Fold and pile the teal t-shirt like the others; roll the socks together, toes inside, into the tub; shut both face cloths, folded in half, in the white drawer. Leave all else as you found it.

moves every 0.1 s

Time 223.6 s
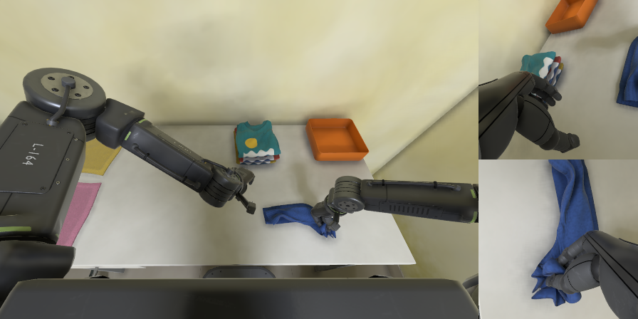C556 R569656290543578454447563557001t513532605i517545606m504545605r489539602l477541592e619565269 L502632313500600500450500413054t513494605i518428605m503428605r489428603l477426592e426550311 E500554

R495501504487500488500
R495501503488500488500e477504535
R495501503489500489500e477502533
R495501503490500490500
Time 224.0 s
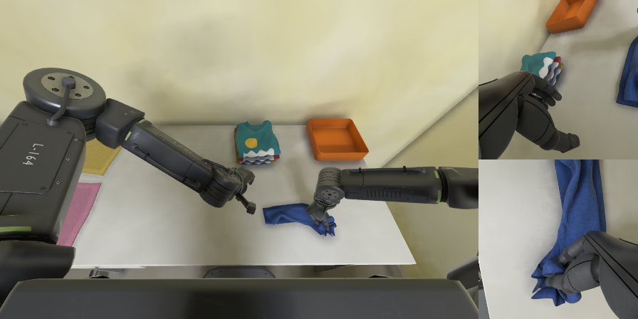C556 R568656291552564444457577547001t513532605i517545606m504545605r489539602l477541592e612567280 L502632313500600500450500413054t513494605i518428605m503428605r489428603l477426592e427550311 E500554

R497500502493500493500
hold
hold
hold
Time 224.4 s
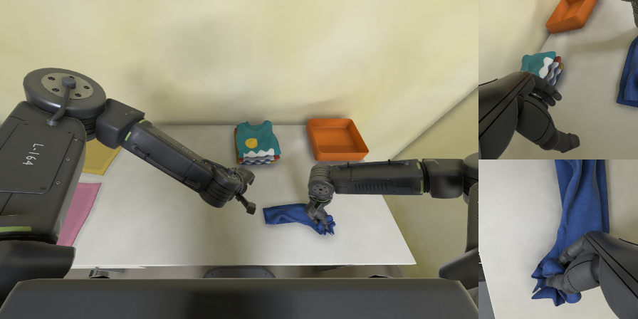C556 R568656292556557440461582542001t513532605i517545606m504545605r489539602l477541592e608567284 L502632313500600500450500413054t513494605i518428605m503428605r489428603l477426592e427550311 E500554

hold
hold
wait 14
R496500501
R494500504500499500500
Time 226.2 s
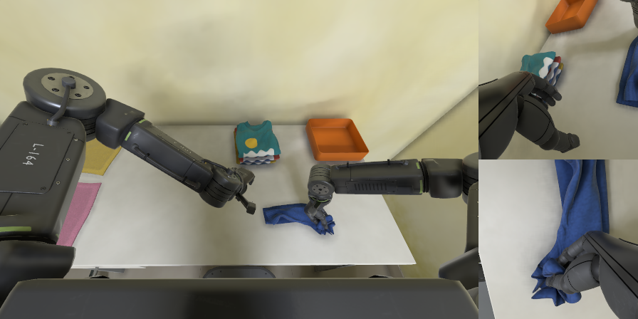C556 R568656292556557440461582542001t513532605i517545606m504545605r489539602l477541592e608568284 L502632313500600500450500413054t513494605i518428605m503428605r489428603l477426592e427550311 E500554

R492499506500498500500
R491499506
R491499506500498500500
R491500506500498500500
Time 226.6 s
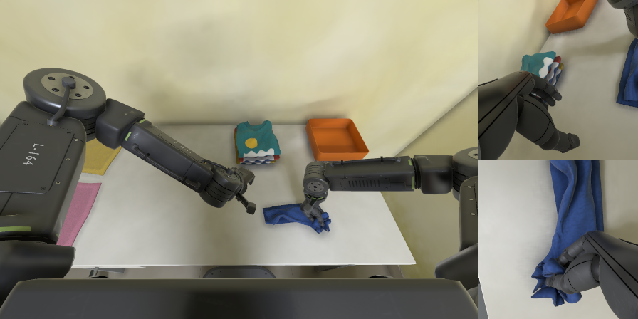C556 R565656294557557441460582541001t513532605i517545606m504545605r489539602l477541592e606568287 L502632313500600500450500413054t513494605i518428605m503428605r489428603l477426592e427550311 E500554

hold
R496499502
R498499500
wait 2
R499499499501500501500t501514495i500493498m500497499r500502500l499502500
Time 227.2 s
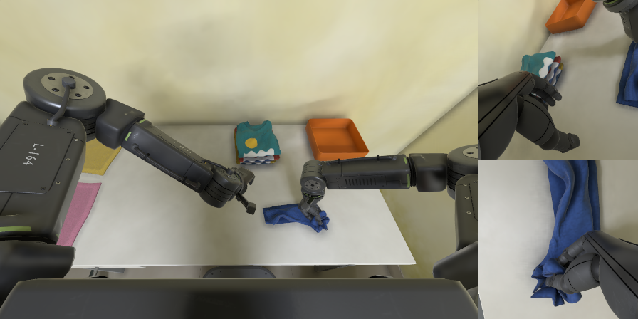C556 R564656295558557442460582541001t513532605i517545606m504545605r489539602l477541592e605568288 L502632313500600500450500413054t513494605i518428605m503428605r489428603l477426592e427550311 E500554

R500498499502500502500t501504498i500501499m500504500r500508501l498508501
R500498499503500503500t500493499i501509500m500510500r500515501l498515501
R500498499504500503500t500489500i500513500m500512500r500514500l500516500
R500498499504500503500t500487500i500512500m500510500r501509499l501510499
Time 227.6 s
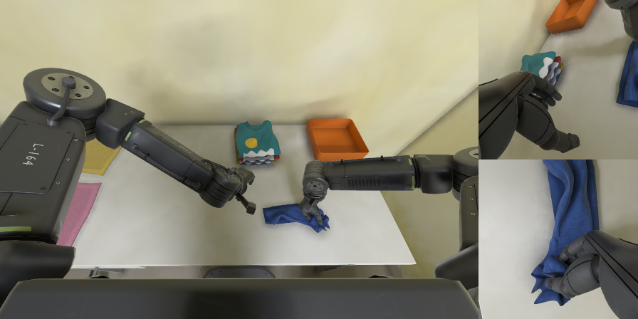C556 R564656295557560443458580542008t513530604i518550605m504551605r489549603l475550593e606568286 L502632313500600499450500413054t513494605i518428605m503428605r489428603l477426592e427550311 E500554

R500498499504500503500t500492500i500506500r500507499l501505499
Rt500497500r500505500l501504499
hold
R499499499t500501500m499503501
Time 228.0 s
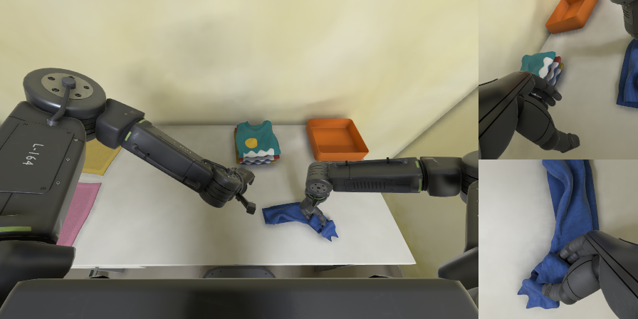C556 R564655296555564446456577546025t513520605i518558605m504557605r489558602l477560592e608567285 L502632313500600500450500413054t513494605i518428605m503428605r489428603l477426592e427551311 E500554

hold
hold
hold
hold
R498496500503499503500
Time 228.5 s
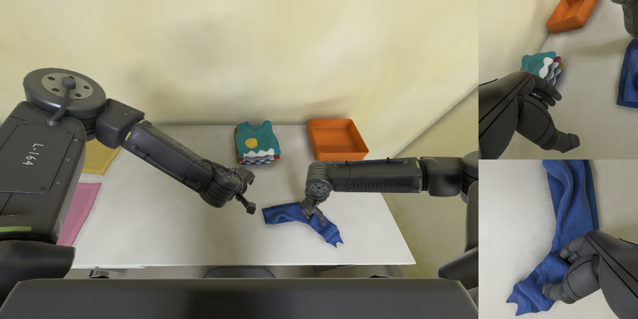C556 R564655296555564446455577546025t513521604i518558605m503558605r489558602l477560591e608567285 L502632313500600500450500413054t513494605i518428605m503428605r489428603l477426592e427550311 E500554

R497492501505499506500
R496489502508498508500m500501500
R496487502509498509500m500499500
R496486501509498510500
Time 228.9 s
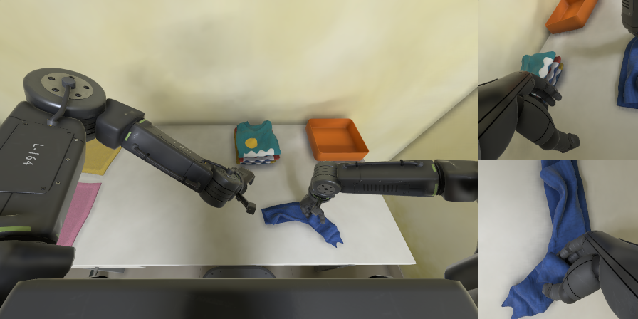C556 R562652297550573453448568551025t513521604i518558605m503559606r489558602l477560591e611566281 L502632313500600499450500413054t513494605i518428605m503428605r489428603l477426592e427550311 E500554

R497486501510498511500
R498486501511498512500
R499487500513498514500
R501488498514498516500
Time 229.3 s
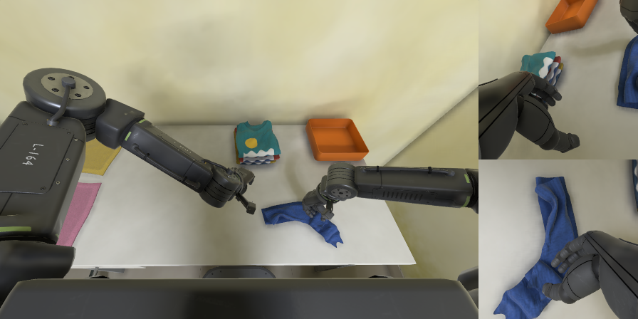C556 R562648298539585464438553558025t513521604i518558605m503559606r489558602l477560591e617563272 L502632313500600499450499413054t513494605i518428605m503428605r489428603l477426592e427550311 E500554

R502490496515497517500
R504491494515497518500
R505492493515497518500
R506493493515497518500
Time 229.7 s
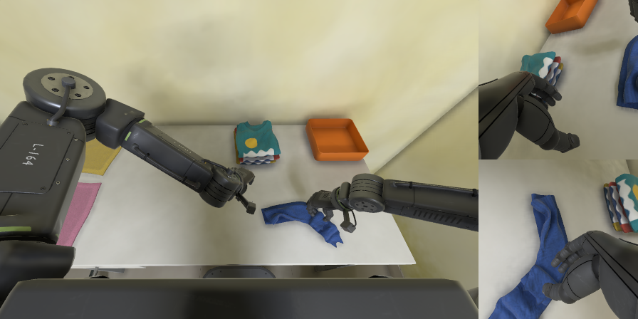C556 R562646297522596481427529562025t513521604i518558605m503559606r489558602l477560591e624561257 L502632313500600499450499413054t513494605i518428605m503428605r489428603l477426592e426551311 E500554

R507494492515498517500
R507494492514498516500
R507495492513498516500
R507496493513498515500
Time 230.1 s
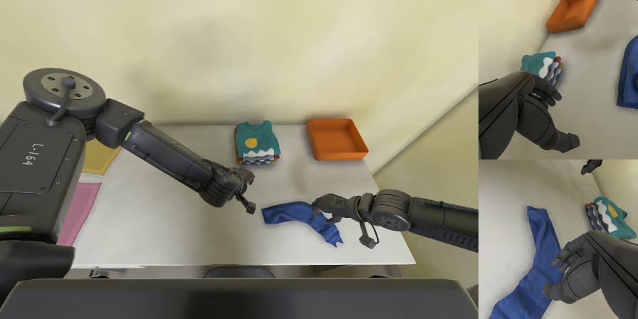C556 R564644295504600496422505563025t513521604i518558605m503559606r489558602l477560591e626558243 L502632314500600499450499413054t513494605i518428605m503428605r489428603l477426592e426551311 E500554

R506497493512498513500
R505498495508499509500
hold
hold
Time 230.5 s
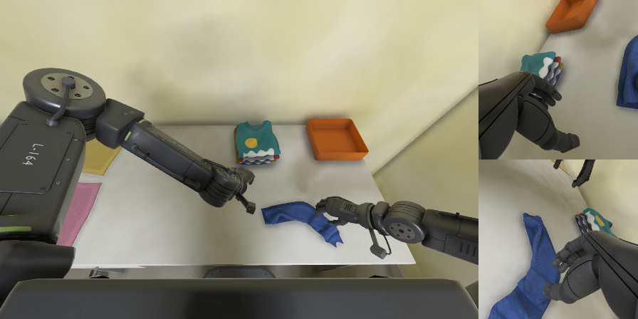C556 R565644294493600505422492562025t513521604i518558605m503559606r489558602l477560591e627556236 L502632314500600500450500413054t513494605i518428605m503428605r489428603l477426592e426551312 E500554

hold
hold
hold
R499501499499501499500 L505501498500504500500t500494500i500506500m500506500r500505500l500506500
R499502499498501498500 L511502497500507500500t500489500i500512500m500511500r500511500l500511500
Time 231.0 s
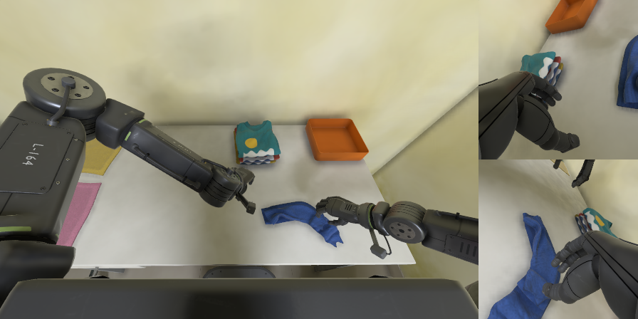C556 R566644294494600505422492562025t513521604i518558605m503559606r489558602l477560591e627556236 L502632314500600499449499414052t513493605i518429605m503429606r489429603l477427592e427551311 E500554

R499503499497502496500 L518504496500510500500t500488500i500513500m500512500r500512500l500512500
R500504499497502496500 L521505495500512500500t500489500i500511500m500511500r500511499l500509500
R500504499497503496500 L524506494500513499500t500497500i500504500m500506500
R500505499496503495500 L525506493500515499500t500497500i500503500
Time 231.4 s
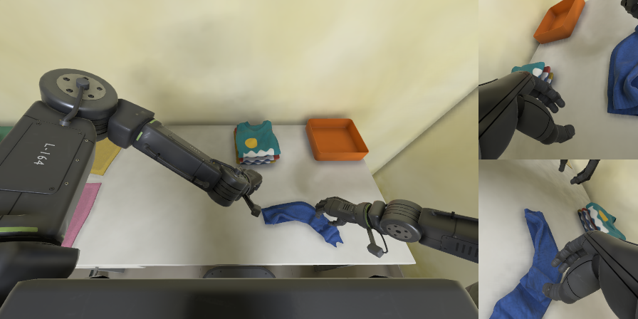C556 R566645294497600502423496563025t513521604i518558605m503559606r489558602l477560591e627557237 L508634313499600499440499420027t513481605i518442605m503441606r489441602l477439592e431552312 E500554

R500505499496503495500 L527507493500515499500t500498499m500501499e515513502
R500505499496503495500 L527508493500516500500t501489498i500506499m500503499e513520501
R500505499496503495500 L528509493500516500500t500499500i500501500m500501500e511525500
R500505499495504494500 L528511493500517499500t500493498i500503499m500502499e511524500
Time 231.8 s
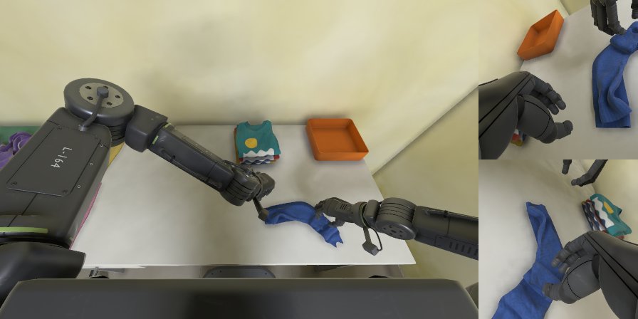C556 R566647294503600497425504566025t513521604i518558605m503559606r489558602l477560591e627558240 L518637310499600499426499433017t513475604i518446605m503444605r489443602l477441592e436557313 E500554

R500506499495504494500 L528513493501517499500t499503501i500497501m500499501e513525499
R500506499495504494500 L527515493501517499500e514526498
R500505499495504495500 L526515493500517499500m500499501e514525497
R501506499496504495500 L524517493500517499500e514525496
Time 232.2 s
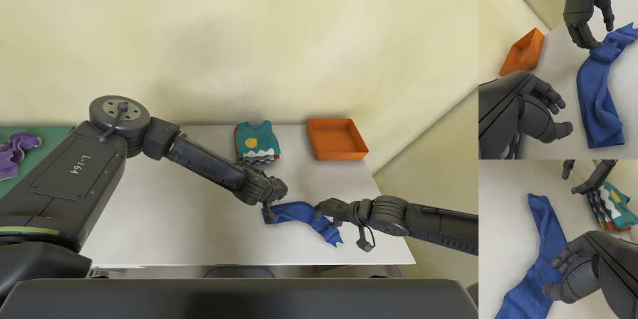C556 R567649293509599491429513569025t513521604i518558605m503559606r489558602l477560591e626559244 L527641308500600500414499449021t513477604i518443606m503443606r489443602l477441592e441565313 E500554

R500506499496503495500 L522518493500515499500t500501500e514523496
R500505499496503495500 L520519493500514499500e517520496
R500505498496503495500 L519520493500512499500e518516496
R500504499496503495500 L517520493500511500500e517517495
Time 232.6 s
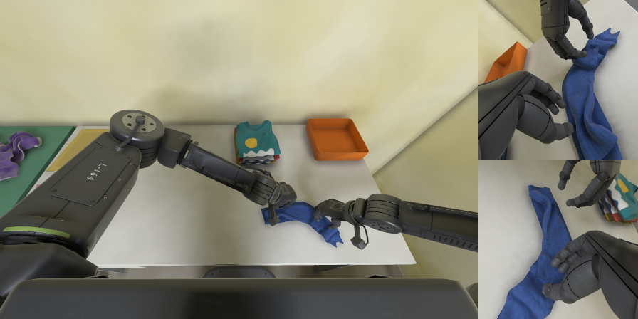C556 R567651293513598486432519571025t513521604i518558605m503559606r489558602l477560591e626560247 L534647306500600499407500462022t512478604i518443606m503444606r489443602l477441592e446571311 E500554

R500504499496503496500 L515519494501510500500e514519494
R500504499497502497500 L512517494501509500500
R500505499498501498500 L508514496
R499507499 L504512497500503499500
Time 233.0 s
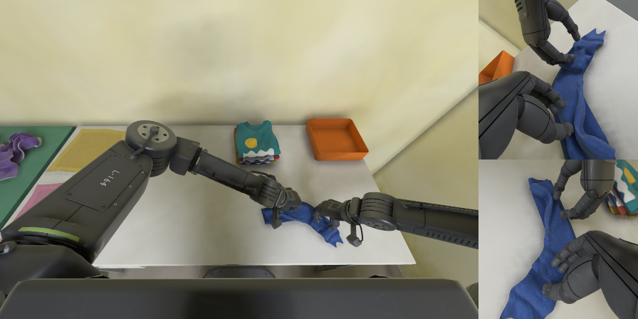C556 R568653293517597481435525572025t513521604i518558605m503559606r489558602l477560591e625561250 L539654305500600500403500474022t512478604i518443606m503444606r489443602l477441592e450576310 E500554

R499509499 L501511498
R499509499 L499510499
R499509499 L499509499
R499508499 L499509499
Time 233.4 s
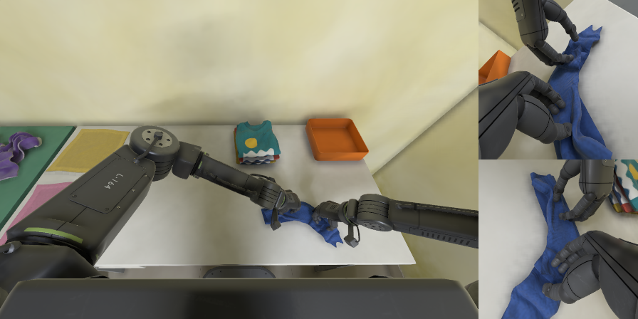C556 R568656293517597481435526572025t513521604i518558605m503559606r489558602l477560591e625562252 L540657304500600499403500475022t512478604i518443606m503444606r489443602l477441592e451579309 E500554

R499506499e498501508
R499503499
Rm501500500
hold
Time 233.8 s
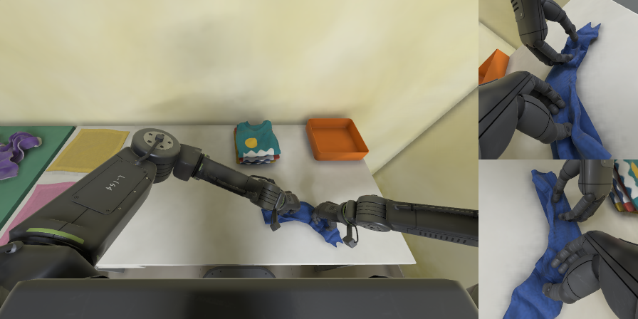C556 R568657293517597481435526572024t513521604i518557605m503558605r489558602l477560591e624562253 L540659304500600500403500475022t512478604i518443606m503444606r489443602l477441592e451580308 E500554

hold
Lm500499499
Rm500501500
Li500500499
hold
Ri500502500
R501501497 Lm500500501
R504501494 L499500499t501499500i500499501m500499501r500502500l500503500
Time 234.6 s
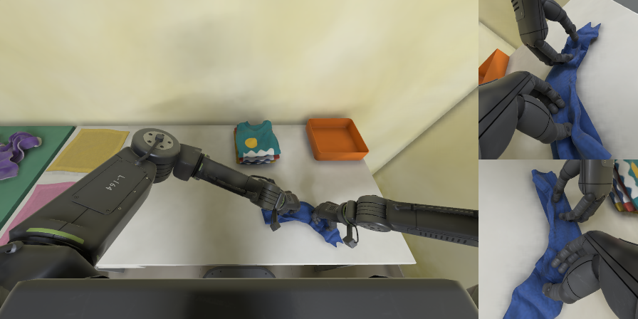C556 R568657293517597481435525572024t513521604i518558605m504558605r489558602l477560591e624562253 L540659304500600500403500475022t512478604i518443605m503443605r489443602l477441592e451580308 E500554

R507501491 Lt501494499i500501500m500501500r500504500l500504500
R508501489m500501501 Lt501489497i500504499m500502499l500504500
R509501488i500501501 Lt501490498l500503500
R509501488i500500501 Lt500496499i500502500m500501500r500502500
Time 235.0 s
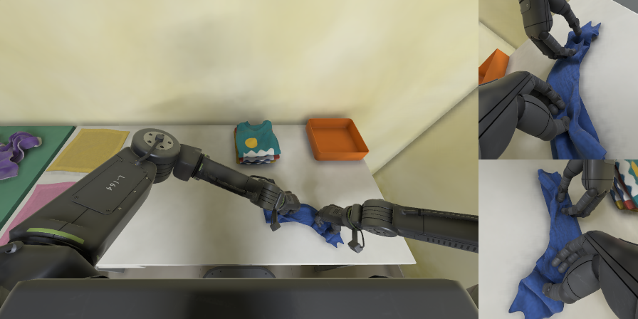C556 R571657290517597482435525572026t513521604i518559605m504559605r489558602l477560591e625561250 L540659304500600500403500475011t514468602i518446604m503445604r489447602l477445592e451580308 E500554

R509502488 Lt500502501
R510502487 Ll500502500
R510502487i500499500 Lt499504501r500501500
R511502487
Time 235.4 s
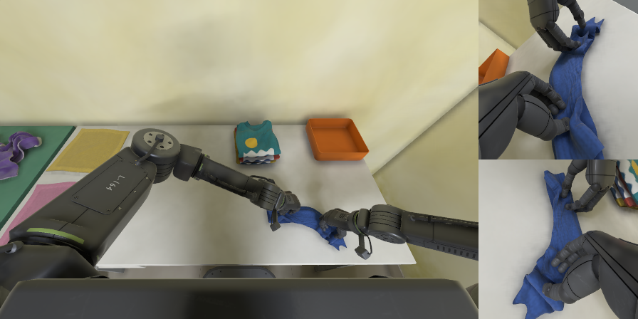C556 R574657287517597482435525572025t513521604i518559606m504559605r489558602l477560591e626560245 L540659304500600500403500475014t513471603i518445605m503444605r489448602l476447592e451580308 E500554

R510502487 Li500499500r500501500
R511502487i500499499m499500500
R511503487i500498499 Lt500502500
R511503487
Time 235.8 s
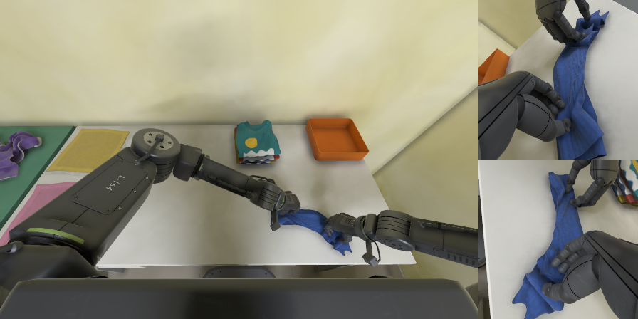C556 R577657283517597482435525572025t513521604i518558605m503558605r489558602l477560591e627558240 L540659304500600500403500475016t513473603i518444605m503444605r489449602l476447592e451580308 E500554

R511502487 Lt500502501
R511502486
R509502488m500500501
Ri500500501
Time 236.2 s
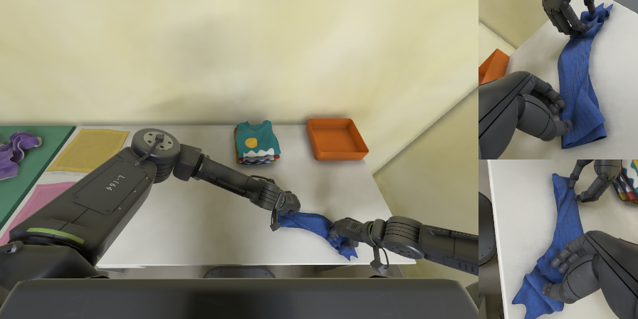C556 R580657280517597482435525572024t513521604i518557605m503558605r489558602l477560591e627557236 L540659305500600500403500474017t513474604i518444605m503444605r489449602l476447592e451580308 E500554

Rm501500501
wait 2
Rm500501500
Rt500499500i500501500m500502500
R501498498501500500500t500494500i501508500m500509500r500506500l500506500 L499495499t499504501i500497501m500497501r500497501l500497501
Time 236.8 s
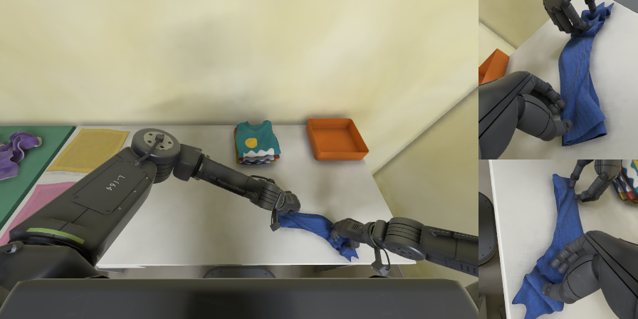C556 R580657280517597482435525572024t513520605i518557605m503557605r489558602l477561591e627557235 L540659305500600500403500474017t513474604i518444605m503444605r489449602l476447592e451580308 E500554

R500492498502500502500t500488500i501515500m500516500r500512500l500511500 L499489500t499512501i500490501m500490501r500488501l500489502
R500485498505500504500i501517499m500518500 L498483500t499519500i500484500m500484500r500480501l500480500
R500480499506500505500i500515499m500515500l500506500e500488479 L497479499t500518500i500485500m500485500r501484500
R501477501506500506500i499506499m500505500e499486479 L496477499500498500500t500512499r501489500l501490498
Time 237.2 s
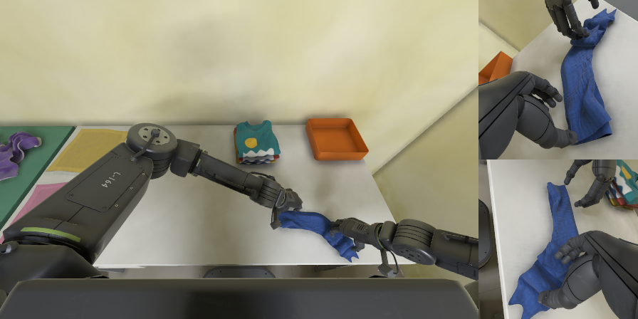C556 R580653279513598487434519573053t513510605i518575605m503576605r489570602l477571592e626555230 L539654305500600500403500474050t512491605i518428606m503429605r489431603l476429593e450578309 E500554

R503477503506499505500i499498500m500497500l500501500e498485483 L494477499500496500500r500493499l501495499e497490503
R505478508505497505500i500495501m500494500 L492479499500493500500e491492503
R508479512504496504500i500495501m500495500 L490481499500491500500l500497499e489496502
R511480516504495504500 L488483499500489500500r500499500e487498501
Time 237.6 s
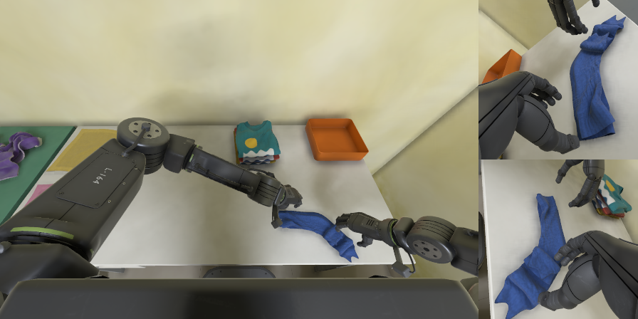C556 R582646282508599492431511572050t513509604i518571605m504571605r489570602l477572592e626550225 L537647305500600500406500467056t512495604i518426606m503427605r489426602l477426592e447575311 E500554

R514482520504495503500 L486486499500488500500e487500500
R516484522504495503500 L485489498500488500500
R517486524503496503500 L484492498500488500500
R517488525503496504500 L484493499500489500500
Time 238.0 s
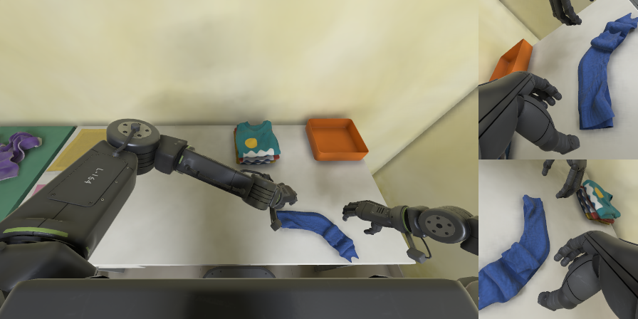C556 R588641290505600496427506568049t513509604i518570605m504570605r489570602l477572592e626548225 L532644304500600499411500454056t512495604i518426606m503427605r489426602l477427592e442575310 E500554

R517489525503496503500 L484494499500489500500
R516490524504496503500 L485495499500490500500
R515491522503496503500 L486497498500491500500
R511493516 L489498498
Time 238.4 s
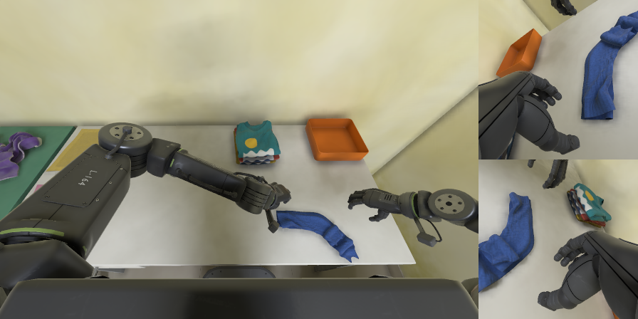C556 R593638298501600499424501565049t513509604i518570605m504570605r489570602l477572592e626550227 L527642304500600499417500444056t512495604i518426606m503427605r489426602l477427592e437577309 E500554

hold
R502498503501500500500 L497499499500499500500
hold
hold
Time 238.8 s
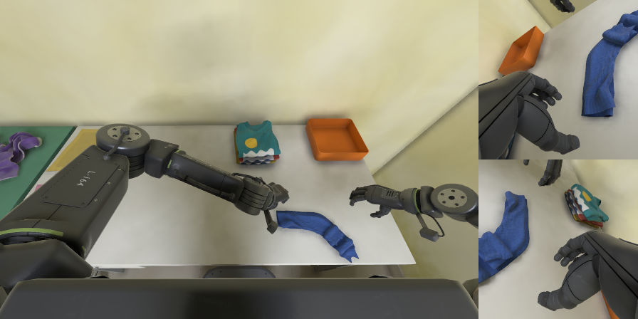C556 R594638300500600500424500565049t513509604i518570605m504570605r489570602l477572592e626551228 L527642304500600499418500443056t512495604i518426606m503427605r489426602l477427592e436577309 E500554

hold
L502501498500504500500t500495501i500502500m500504500r500504500l499501499
L506502496500509500500t500494501i500503500m500505500r500505500l499502499
L509503495500514500500t500495500i500503500m500505500r500505500
L510504494501517500500i500503500r500504500
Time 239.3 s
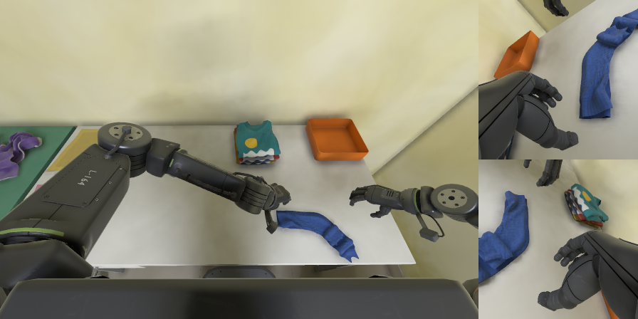C556 R594638300500600500424500565049t513509604i518570605m504570605r489570602l477572592e626551228 L528643303500600499414500450048t512490605i518429606m503431605r489430602l477430592e438576310 E500554

L511506494500518500500t500501500i500499500m500501500r500502500l500500499e513488505
L511507494500519500500t500494499i500503499m500503499
L512508494500520500500t500499500i500502500m500501500
L512510494500520500500t500495500i500502500m500501500e516494502
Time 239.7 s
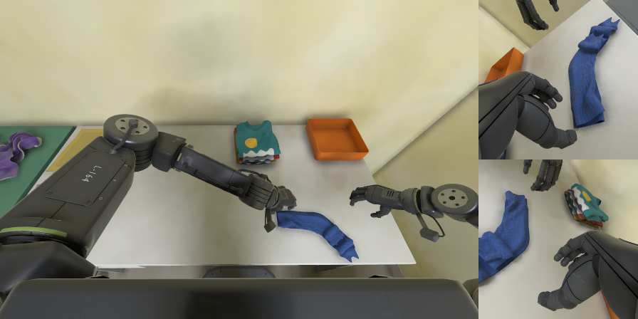C556 R594637300500600500424500565049t513509604i518570605m504570605r489570602l477572592e626551227 L532645302500600499405499469042t512487604i518431605m503433605r489432602l477430591e442572311 E500554

L513512494500520500500t500502500i500501500m500499500e516500500
L513514495500519499500t500502500e515506498
L512516495500516499500e515510497
L511517495500512499500e515512496
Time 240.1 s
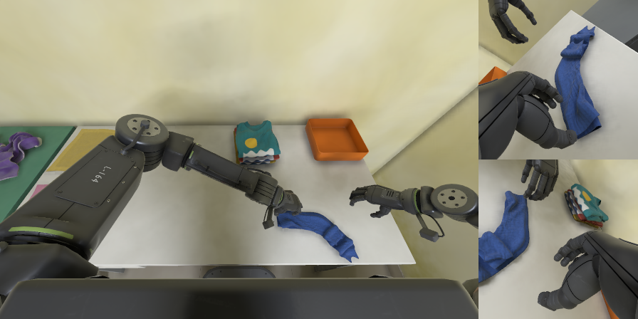C556 R594638300500600500424500565049t513509604i518570605m504570605r489570602l477572592e626551228 L537650300500600499400500491043t512488604i518432605m503433605r489432602l477430591e447573311 E500554

L511517496500509499500e514514495
L509517496500507500500e512516494
L506515497
L503514498
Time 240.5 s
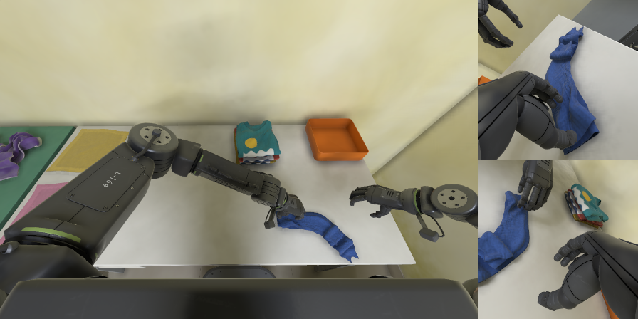C556 R594638300500600500424500565049t513509604i518570605m504570605r489570602l477572592e626551228 L540656299500600499400500500044t512489604i518432605m503432605r489432602l477430591e451578309 E500554

L500512499
L499511499
L499507499
hold
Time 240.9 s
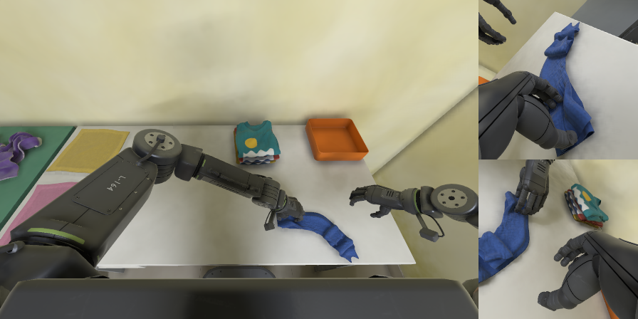C556 R594638300500600500424500565049t513509604i518570605m504570605r489570602l477572592e626551228 L540659299500600499400500500044t512489604i518432605m503433605r489432602l477430591e451581308 E500554

R499499499
R499499499
hold
Lm500499501
L499501499t500495500i500505500m500504500r500505500l500507500
L500501499
L501501499m500505500r500505500
L502501499t500495500i500505500m500504500r500505500l500506500
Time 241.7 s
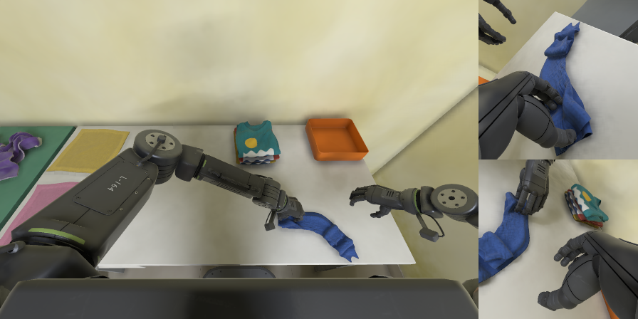C556 R594637300500600500424500565049t513509604i518570605m504570605r489570602l477572592e626551228 L541659299500600499400500500038t512486604i518436605m504436605r489436602l477436591e452581308 E500554

L502501499i500505500m500504500r500505500l500506500
L502501499t501496500m500504500r500505500l500506500
L502501499t501496500i500505500m500504500r500505500l500505500e501507497
L502501499t501495500i500505500m500504500r500505500l500505500e499510496
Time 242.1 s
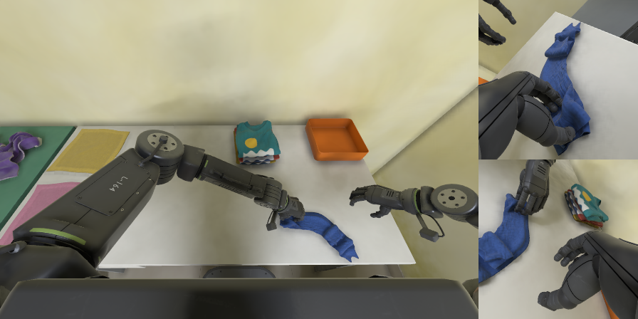C556 R594637300500600500424500565049t513509604i518570605m504570605r489570602l477572592e626551228 L542659299500600499400500500030t512483604i518441605m504441605r489442602l477443591e453581308 E500554

L502501499i500505500m500504500r500505500l500505500e499510496
L502501500t500495500i500505500m500504501r500505500l500505500
L502501500t500495500i500505500m500504501r500505500l500504500
L502501499t500495500i500505500m500504500r500505500l500504500
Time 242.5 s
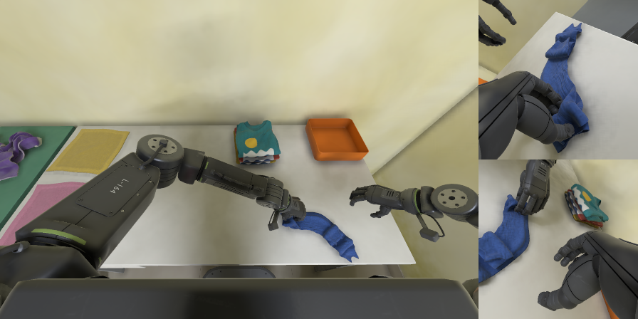C556 R594637300500600500424500565049t513509604i518570605m504570605r489570602l477572592e626551228 L543659299500600499400500500020t513479605i518446605m504446605r489448602l476449591e453583307 E500554

L502501499t500494500i500505500m500505500r500505500l500504500
L502501499t500494500i500506500m500505500r500506500l500504500e501505497
Lt500494500i500506500m500505500r500506500l501505500e500506497
Lt500493500i500506500m500505500r500506500l501505500
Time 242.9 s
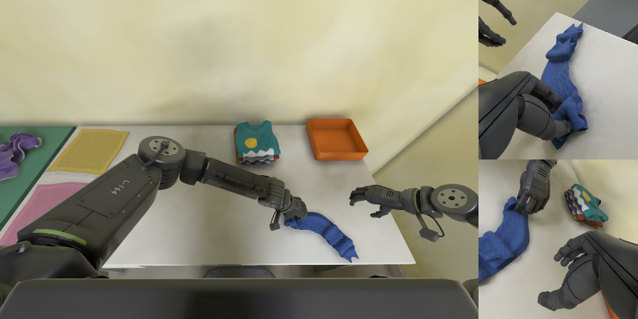C556 R594638300500600500424500565049t513509604i518570605m504570605r489570602l477572592e626551228 L544659299500600499400500500011t512475605i518451606m504451605r489455603l476454591e453584306 E500554

Lt500492500i500507500m500505500r500506500l501505500
L499502499t500491499i500508499m500505500r500505500l500505500
Lt500496499i500508498m500506500
Lm500506499
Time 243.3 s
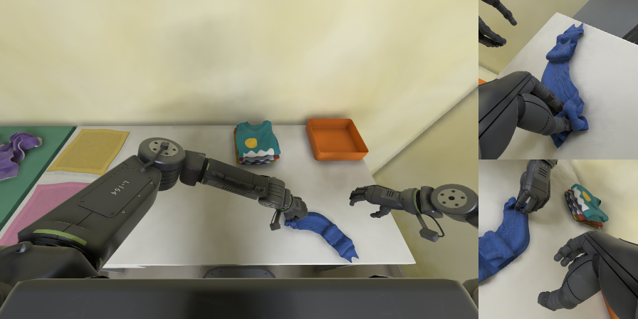C556 R594637300500600500424500565049t513509604i518570605m504570605r489570602l477572592e626551228 L544659299500600500400500500005t512473606i518456606m504455606r489461603l477460592e453585306 E500554

Li499503499m500507499
Lt501487497i499505498m500502498
Lt502479493i499509496m500503497
Lt503471489i499513494m501505496
Lt503471489
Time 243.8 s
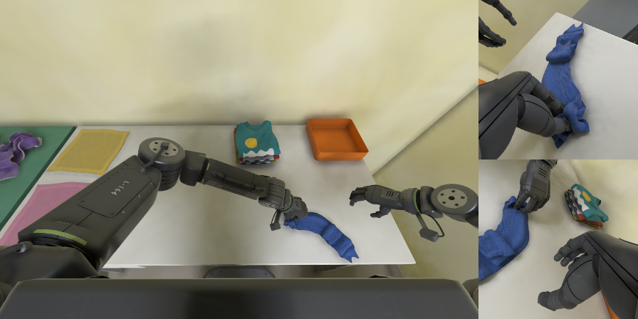C556 R594637300500600500424500565049t513509604i518570605m504570605r489570602l477572592e626551228 L544659299500600500400500500003t512473606i518458605m503457605r489461603l477460592e453585306 E500554

hold
hold
hold
L499497500500500499500
L500491500
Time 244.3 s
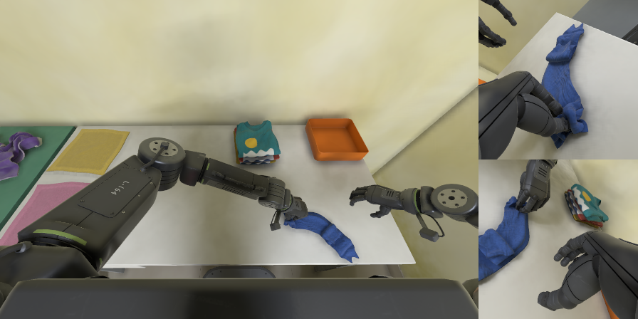C556 R594637300500600500424500565049t513509604i518570605m504570605r489570602l477572592e626551228 L544659299500600499400500500003t510473606i514458605m504457605r489461603l477460592e453585306 E500554

L500485501500500498500
L501480501500500497500
L501476501
L502473501500500497500
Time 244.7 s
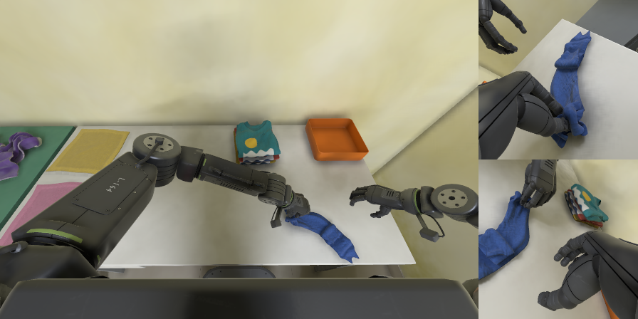C556 R594637300500600500424500565049t513509604i518570605m504570605r489570602l477572592e626551227 L545653300502600499400502500003t510473606i514458605m504457605r489461603l477460592e451582307 E500554

L502470501500500497500
L502468501500500496500
L502467502500500496500
L502466503500500496500
